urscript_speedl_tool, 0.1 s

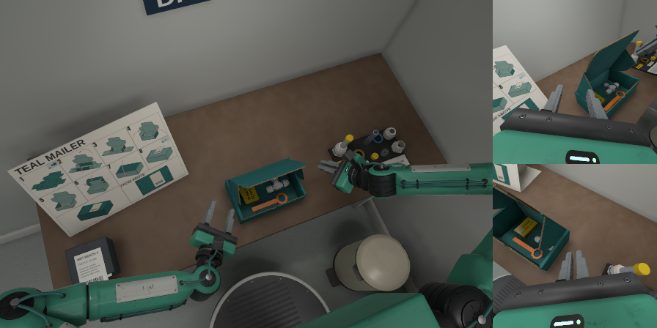R 318 1012 374, -52 72 46, 48 -20 85, 7. L 4 956 215, 20 32 93, 90 33 -30, 47. Base. Camera 1163, 7 94 34, 100 -8 0

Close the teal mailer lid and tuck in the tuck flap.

speedl(in_tool([0.037, 0.059, 0.042, 0.54, -0.60, -0.67]), a=5) # right
rq_move(235) # right
speedl(in_tool([0.096, -0.013, -0.023, -0.70, 0.05, 0.69]), a=5) # left
rq_move(132) # left
set_base([0.000, 0.000, 0.00])
